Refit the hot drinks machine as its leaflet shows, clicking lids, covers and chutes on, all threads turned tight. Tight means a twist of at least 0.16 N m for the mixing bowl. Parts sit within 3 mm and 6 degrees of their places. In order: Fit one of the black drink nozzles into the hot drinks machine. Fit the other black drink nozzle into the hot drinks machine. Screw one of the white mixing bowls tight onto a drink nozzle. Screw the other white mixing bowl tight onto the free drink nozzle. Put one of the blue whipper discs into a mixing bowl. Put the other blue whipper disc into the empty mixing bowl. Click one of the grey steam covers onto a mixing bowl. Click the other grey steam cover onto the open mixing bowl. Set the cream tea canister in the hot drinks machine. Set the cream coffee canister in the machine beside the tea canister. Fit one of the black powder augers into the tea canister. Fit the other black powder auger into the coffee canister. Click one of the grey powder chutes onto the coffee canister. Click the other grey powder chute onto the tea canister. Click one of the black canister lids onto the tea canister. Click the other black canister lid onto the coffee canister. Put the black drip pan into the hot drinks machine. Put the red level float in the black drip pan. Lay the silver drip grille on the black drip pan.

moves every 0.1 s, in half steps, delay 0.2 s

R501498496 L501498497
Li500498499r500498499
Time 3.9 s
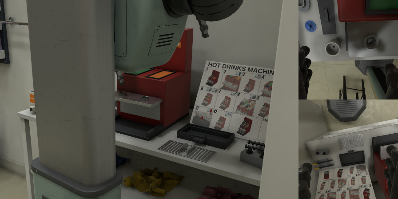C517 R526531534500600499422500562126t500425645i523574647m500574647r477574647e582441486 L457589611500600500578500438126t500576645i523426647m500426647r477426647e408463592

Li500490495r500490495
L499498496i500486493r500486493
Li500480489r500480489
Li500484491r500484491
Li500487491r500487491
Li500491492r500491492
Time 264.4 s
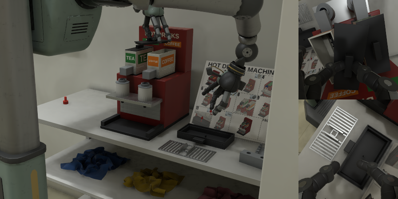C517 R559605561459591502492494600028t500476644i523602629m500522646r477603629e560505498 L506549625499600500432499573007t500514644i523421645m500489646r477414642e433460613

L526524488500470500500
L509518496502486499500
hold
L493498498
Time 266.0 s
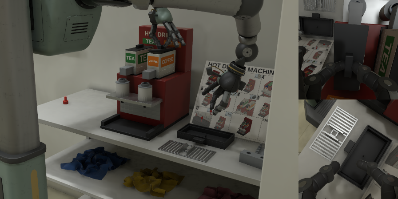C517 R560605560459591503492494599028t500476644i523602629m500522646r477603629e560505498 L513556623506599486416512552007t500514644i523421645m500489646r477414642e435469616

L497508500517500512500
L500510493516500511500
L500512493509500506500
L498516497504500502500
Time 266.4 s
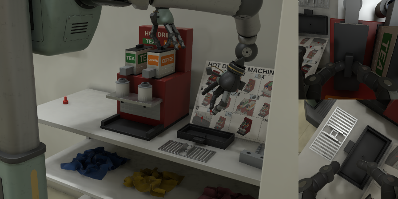C517 R559605561459591502492494599028t500476644i523602629m500522646r477603629e560505498 L513557623500600494415503553007t500514644i523421645m500489646r477414642e439469612

L496522501
L496528501
L497534500
hold
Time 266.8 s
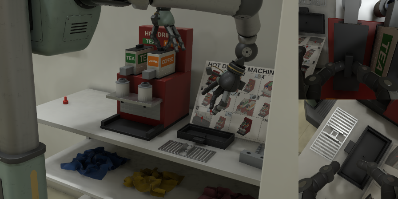C517 R559605560459591503492494599028t500476644i523602629m500522646r477603629e560505499 L513558622499600498415500553007t500513644i523421645m500488646r477414642e441469610

hold
L497534500
hold
L497530500
L497512500
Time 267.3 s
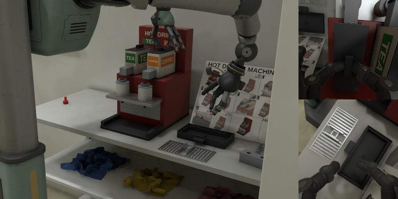C517 R559605560459591503492494599028t500476644i523602629m500522646r477603629e560506499 L513558622499600498415500553007t500513643i523421645m500488645r477414642e442469609

L496494498500500500500
L496490498
L496490498499500498500
hold
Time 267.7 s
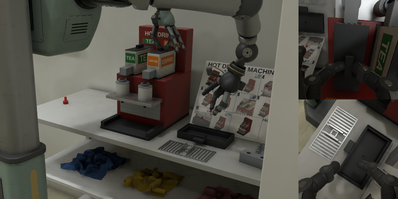C517 R560606561459591502492494600028t500476644i523602629m500522646r477603629e560506499 L513558623498600499415499553007t500514644i523421645m500489645r477414642e441469609

hold
L493498498t500479490m500531482
L494502499t500491496m500514494
Lt500501500m500501500
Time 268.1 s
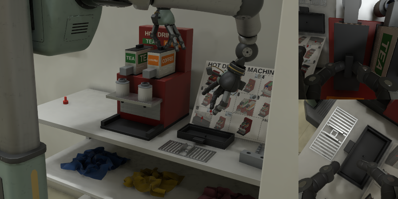C517 R559605561459591503492494600028t500476644i523602629m500522646r477603629e560505498 L513557622499600498415500553007t500514644i523421645m500489646r477414642e441468610

Lm500499500
Lt500501500
Lm500500499
Lt500501499m500499499
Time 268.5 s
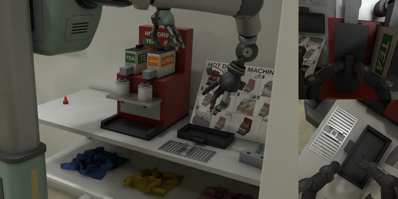C517 R559605561459591502492494600028t500476644i523602629m500522646r477603629e560505498 L513557622499600498415500553012t500516644i523421645m500487646r477414642e441468610

L496500498t500502499
Lm500498499
Lm500499500
Li500496498m500498500r500497498
Lt500500501i500487492m500498501r500491494
Lt500501501i500483489m500498501
Li500484489m500498501r500492494
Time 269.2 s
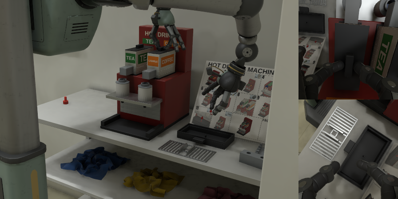C517 R559605561459591502492494600028t500476644i523602629m500522646r477603629e560505498 L513557622499600498415500553016t500518643i523419644m500485645r477413641e441468610

Lt500501501i500488492r500494495
Li500492494
Li500495496r500495496
L493498500
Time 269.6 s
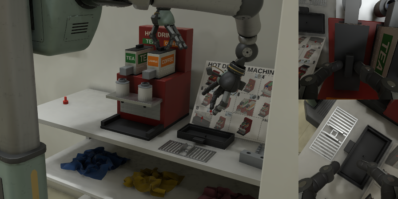C517 R559605561459591502492494600028t500476644i523602629m500522646r477603629e560505498 L513558622499600498415500553019t500519645i523400631m500483646r477405636e441468610

hold
Lr500496496
L496500498r500496496
hold
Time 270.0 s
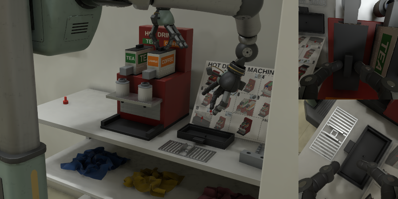C517 R559605561459591502492494600028t500476644i523602629m500522646r477603629e560505498 L513557622499600498415500553019t500520645i523398630m500483646r477401632e440468610

R493508498503508498500t500496500m500504500 L496480498r500497498
R486524498507524492500t500495500m500505500 L494448499500496500500e503470480
R479540496512538489500 L472436509500488500500r500496496e479452496
R475550496516548485500m500503500 L431452525500476500500r500498498e443456533
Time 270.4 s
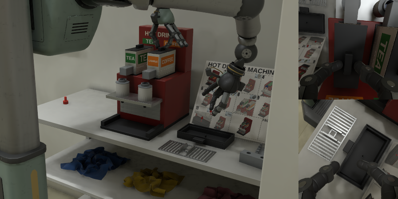C517 R558608561462592507500492600033t500474644i523603629m500525646r477603629e560507493 L513553623498600498414500552019t500520645i523398630m500483646r477400631e440465609

R473554500519554486500 L397478543500468500500e413470561
R472554503522556489500 L380494553500466500500e399474562
R475548504522548493500 L377500556498466501500e398482554
R482540499519538496500 L378500554498466501500e397494550
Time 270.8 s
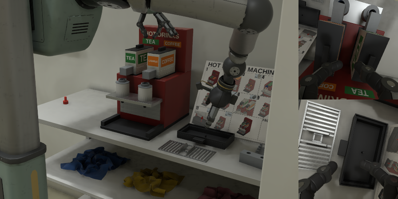C517 R554618561476593528531480593038t500471645i523603629m500527646r477603629e560512479 L497546629499600498407500536019t500520645i523398630m500483646r477398629e427458617

R490524497513526498500 L383506551500466500500e397504545
R496510498 L382518549501468502500e399512539
L388540547500472503500e410524533
L398568544498478501500e424540532
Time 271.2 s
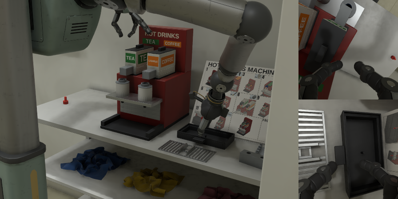C517 R552626561488590543552469580038t500471644i523603629m500527646r477603629e557517468 L468548642499600498400500508019t500520645i523398630m500483646r477398629e397456630

L413590538500484500500e440558533
L430604530500490500500
L439610526501492502500
L440612523501492502500
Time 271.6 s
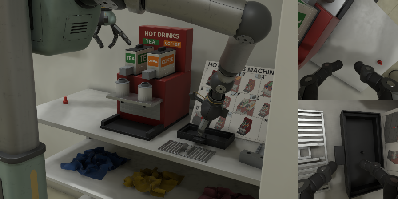C517 R552626561488590543552469580038t500471644i523603629m500527646r477603629e557517468 L450564650499600497400499495019t500520645i523398630m500483646r477398629e384463635

L440612523502494499500e466580518
L442610523502494499500e468578514
L448598521502494499500e479566508
L458576517500494500500e486550505
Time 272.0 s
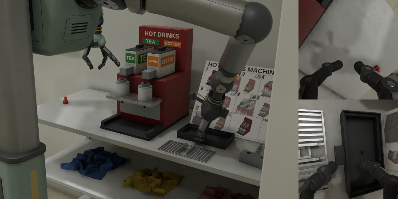C517 R552626561488590543551469580038t500471644i523603629m500527646r477603629e557518468 L436592656499600498401499489019t500520645i523398630m500483646r477398629e374483640

L474546509
L490518503
hold
hold
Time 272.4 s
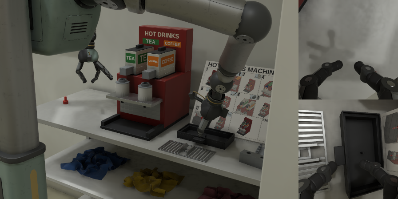C517 R552626561488590543551469580038t500471644i523603629m500527646r477603629e557517468 L430604658499600497401498487019t500520645i523398630m500483646r477398629e371490641

hold
R497498500
hold
L502498499
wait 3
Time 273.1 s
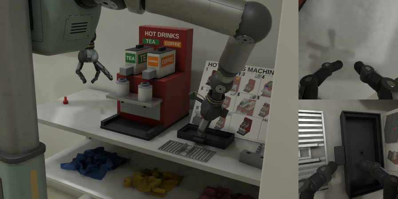C517 R551626561488590543551469580038t500471644i523603629m500527646r477603629e557517468 L430603658499600498401498487019t500520645i523398630m500483646r477398629e372490641

R494512502e501516504
R490526503
R488530504
R491528504t500501500m500499500
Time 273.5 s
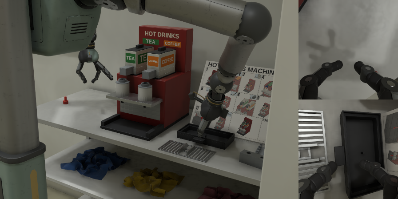C517 R551627561488589543551469580039t500471644i523603629m500527646r477603629e557519469 L431604658499600498401499487019t500520645i523398630m500483646r477398629e371491641

R490532503t500504500m500495500
R490528503t500508500m500492500
R493516500t500505500m500496500
Rt500508498i500498502m500488496r500498502
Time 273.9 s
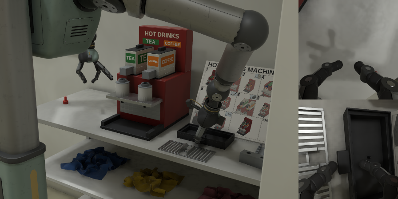C517 R549634563488590543551469580037t500472644i523603629m500526646r477603629e557523471 L430603658499600497401498487019t500520645i523398630m500483646r477398629e371491641

Rt500518493i500496504m500470486r500496504
Rt500529485i500494505m500455472r500494505
Rt500530485i500494505m500457473r500494505
Rt500532484i500494505m500458474r500494505
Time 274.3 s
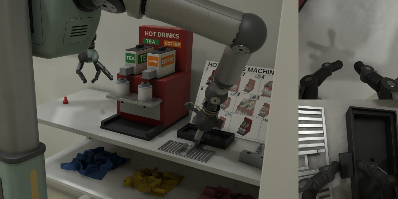C517 R548636563488589543551469580026t500477644i523601630m500521645r477601630e556524472 L430603658499600498401498487019t500520645i523398630m500483646r477398629e371491641

Ri500494505m500457473r500494505
Rt500532484i500493505m500456472r500493505
R499496498
R495472496
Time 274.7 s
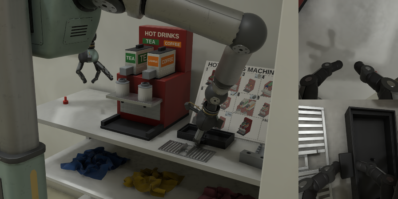C517 R548636563488589543551468580022t500479643i523595636m500518644r477595636e556524472 L430603658499600498401498487019t500520645i523398630m500483646r477398629e371491641

R484446492i500496503m500455471r500496503
R453438478t500530484i500495503m500454469r500495503
R423442461
R403448451i500499500r500499500
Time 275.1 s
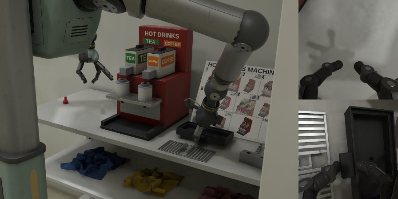C517 R547631562488590543551469580021t500480643i523589640m500519645r477589640e557522469 L431604658499600497401498487019t500520645i523398630m500483646r477398629e371491641

R394454452i500499500r500499500e493480465
R384464460i500498501m500454468r500498501e496490481
R380474470501498502500t500530485i500496502r500496502e498504497
R376484478
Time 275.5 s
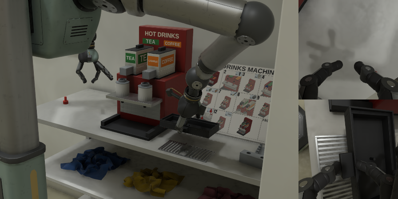C517 R528620553488590543551469580021t500480643i523585642m500519645r477585642e556516459 L430603658499600498401498486019t500520645i523398630m500483646r477398629e371491641

R377492490
R372502499i500497501m500454469r500497501
R373510508
R380520518500498500500e484580592
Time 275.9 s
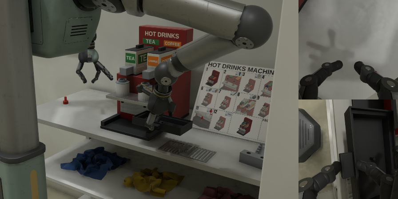C517 R498616548488589543551469580021t500480643i523581644m500519645r477581644e555525465 L430603658499600498401498487019t500520645i523398630m500483646r477398629e371491641

R382530526i500498501m500454468r500498501e471588604
R388536534e457588603
R399540536e447580590
R433540531e457554560
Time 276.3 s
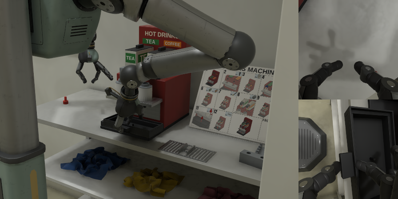C517 R471621553487590543550469581021t500480643i523579645m500519645r477579645e548544486 L430604658499600498401498487019t500520645i523398630m500483646r477398629e371491641

R466538521e473530530
R490522507e490510510
hold
hold
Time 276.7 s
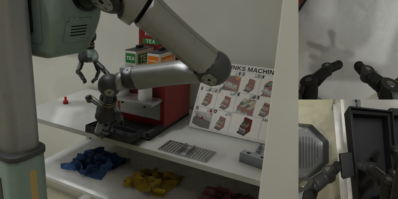C517 R459629559488590542550469581021t500480643i523578645m500519645r477578645e542552495 L430604658499600497401499487019t500520645i523398630m500483646r477398629e371491641

hold
hold
hold
R502498499
hold
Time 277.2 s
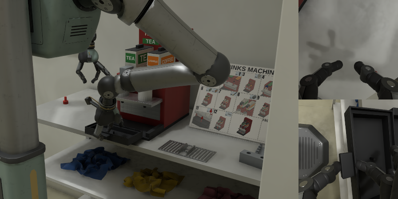C517 R459630559487590543550469581021t500480643i523578645m500519645r477578645e542552495 L430604658499600497401498487019t500520645i523398630m500483646r477398629e371491641

hold
R500498497
hold
R500498497
R500498497503500498500
R501500494506498495500
R500500490506496495500
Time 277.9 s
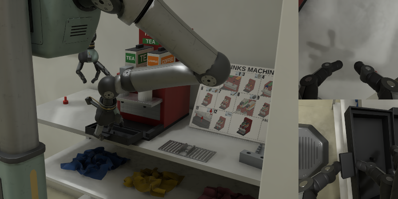C517 R459630559488589543550468581021t500480643i523578645m500519645r477578645e542552495 L430604658499600497401498487019t500520645i523398630m500483646r477398629e371491641

R500500490506494495500t500529486m500454467
R507500500505496494500
R515500516
R517500520
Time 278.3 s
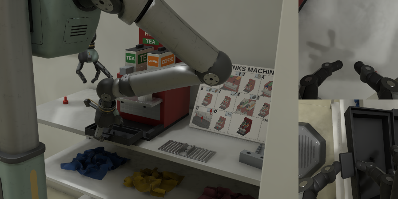C517 R460631558490588546546463581021t500480643i523578645m500519645r477578645e543551494 L430603658499600497401498487019t500520645i523398630m500483646r477398629e371491641

R518500507
R512498499501502502500
R502496503503506500500
R498498511502508499500e494506515
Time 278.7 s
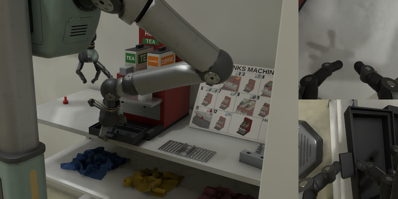C517 R463631561490588546546463581021t500480643i523578645m500519645r477578645e544550494 L430604658499600497401498487019t500520645i523398630m500483646r477398629e371491641

R499500518500510500500e492508519
R503498520500508500500
R504498515
R504498509
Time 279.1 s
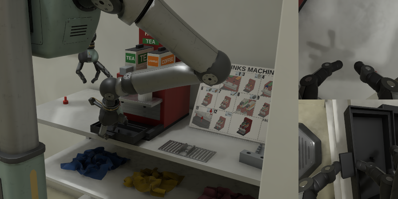C517 R463631564492588547551463578021t500480643i523578645m500519645r477578645e542551496 L430604658499600497401499487019t500520645i523398630m500483646r477398629e371491641

R502498503
hold
hold
hold
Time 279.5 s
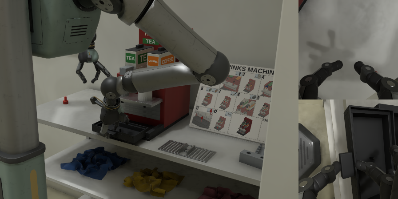C517 R464631566493588547551463578021t500480643i523578645m500519645r477578645e542551497 L430604658499600497401498487019t500520645i523398630m500483646r477398629e371491641

R514498522502502499500
R531498547500502497500
R539498561e497494530
R539498558499502498500e498492534
R532500549m500454466
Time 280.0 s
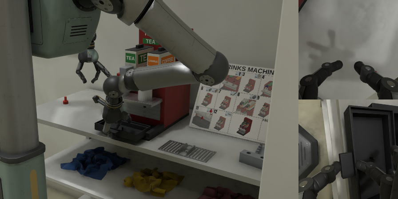C517 R468632573494588547551463577021t500480643i523578645m500519645r477578645e541551500 L430603658499600498401499487019t500520645i523398630m500483646r477398629e371491641

R524500535
R515500524
R512500516
R506500508
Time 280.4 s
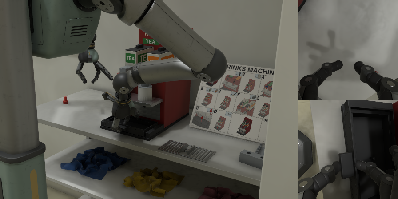C517 R475632583495589546552463577021t500480643i523578645m500519645r477578645e541550504 L430604658499600497401498487019t500520645i523398630m500483646r477398629e371491641

hold
hold
hold
R502498499t500515495m500473487
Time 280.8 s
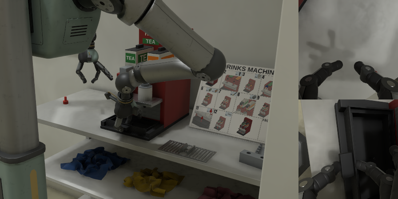C517 R476633585495589546552463577021t500480643i523578645m500519645r477578645e541550505 L430604658499600497401499487019t500520645i523398630m500483646r477398629e371491641

R502498499500502500500t500499500m500499500
Rm500501500
hold
Rt500501500m500501500
Rt500500499m500501500
Rt500496500i500502499m500505500r500502499
Rt500490500i500513493m500511500r500513493
Rt500485501i500517490m500513501r500517490
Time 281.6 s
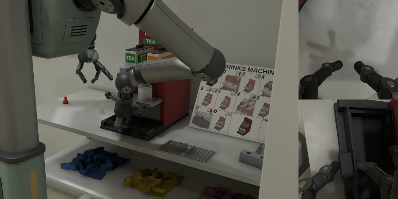C517 R476633585495589546552463577027t500476644i523578645m500521646r477578645e541550505 L430604658499600497401498487019t500520645i523398630m500483646r477398629e371491641

Ri500517489m500512501r500517489
Rt500492501i500507496r500513491
Ri500507495r500510493
Ri500508494m500502500
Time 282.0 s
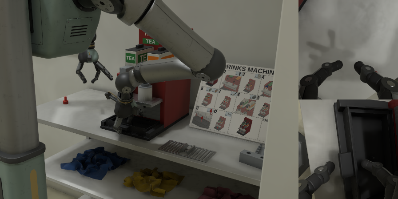C517 R476633585495589546552463577053t500463645i523592637m500534647r477594636e541551505 L430604658499600497401498487019t500520645i523398630m500483646r477398629e371491641

Ri500512490r500503497
Ri500512489
Ri500510490r500503497
Ri500509491r500502498
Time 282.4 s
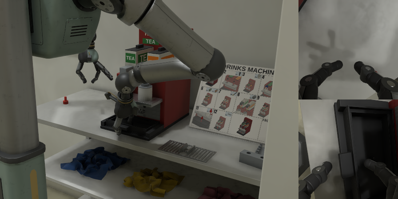C517 R476633585495589546552463577057t500462645i523599632m500536647r477601631e541551505 L430604658499600497401499487019t500520645i523398630m500483646r477398629e371491641

Ri500507493
R498492494i500507493 L496500498503502498500t500502500m500498500
R486480471 L473510500516508491500m500497500e451518495
R471468444i500504495r500503498e508496477 L447520503530516483500e392538484
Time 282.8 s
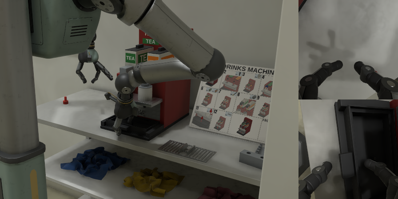C517 R476634585495589546552463577057t500462645i523605626m500536647r477599632e540551505 L430604658499600497401498487019t500520645i523398630m500483646r477398629e371491641

R470466417i500503496e516490458 L425526507542522476500e355548464
R481468402i500503497r500504496e524484439 L414528509551526474500e345544444
R513474405i500505495e533468425 L422528506549524478500e360542430
R545482416i500499501e538454414 L434528505546522481500e378540424
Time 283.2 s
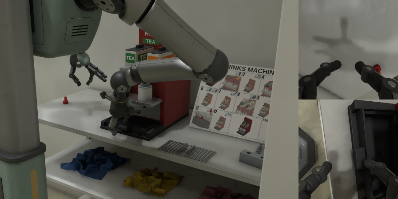C517 R471628572495589546553463577057t500462645i523604627m500536647r477600631e544549496 L418609661514597521401514502024t500521645i523398630m500480646r477398629e342500633

R565482431i500496504e537442409 L437528510542520483500e401532425
R573480445e531438414 L438524511542516486500e427522437
R576478455e524434419 L438522511542516486500e455516457
R581476459e517430420 L438526511542516486500e479522478
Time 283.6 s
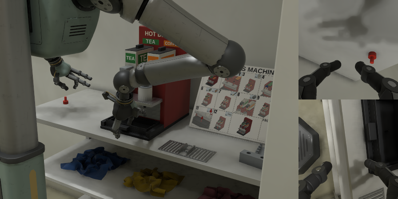C517 R479624557495589546553463577057t500462645i523605626m500536647r477602629e550541481 L406614662529585544405522521024t500521645i523398630m500480646r477398629e323505621

R594472459i500499501e512422413 L436532515546516488500e502540496
R603470464e504422419 L447532520544514489500
R611466491e502432446 L478530527528508491500
R615466523 L504526529514504495500
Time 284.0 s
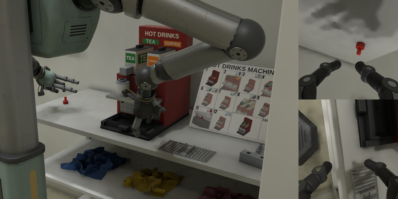C517 R497618548495589546553463577057t500462645i523603628m500536647r477602629e554525463 L392620666542565564410521538024t500521645i523398630m500480646r477398629e318510614

R609470555 L509516518
R599474575
R594474585
R584474582
